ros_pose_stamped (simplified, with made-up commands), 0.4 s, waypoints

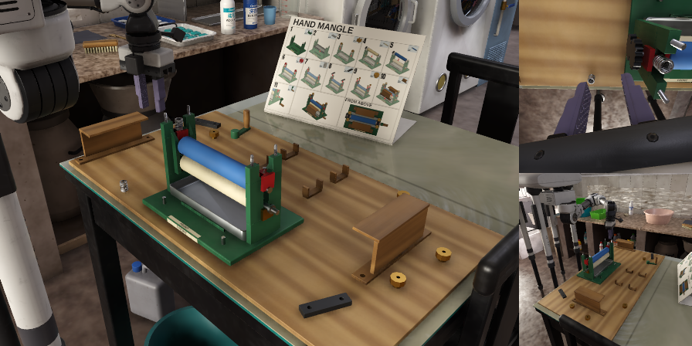R 517 142 207, 0 -1 -100, 26 -96 1, 36. Base. Camera -7 -757 609, 59 64 -49, 73 -68 0
pose: {position: {x: 0.5172, y: 0.1416, z: 0.2069}, orientation: {x: 0.991, y: 0.132, z: 0.000, w: 0.007}}
gripper: {position: 0.0361}
base: {forward: 0.0000, left: 0.0000, turn_left: 0.000}

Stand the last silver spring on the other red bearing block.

pose: {position: {x: 0.4498, y: 0.2016, z: 0.0715}, orientation: {x: 0.941, y: 0.340, z: 0.001, w: 0.008}}
base: {forward: 0.0000, left: -0.0001, turn_left: 0.000}
